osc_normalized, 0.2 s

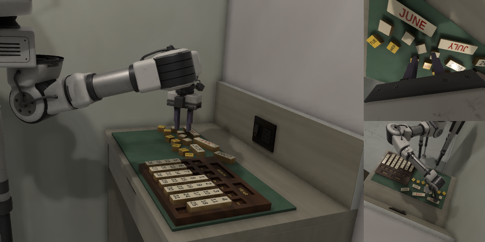R 703 150 65, 0 0 -100, 67 -75 0, 34. Camera 240 -971 437, 36 89 -28, 93 -36 5

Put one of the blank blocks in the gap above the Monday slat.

[0.027, 0.060, -0.044, 0.001, 0.011, 0.034, 0.38]
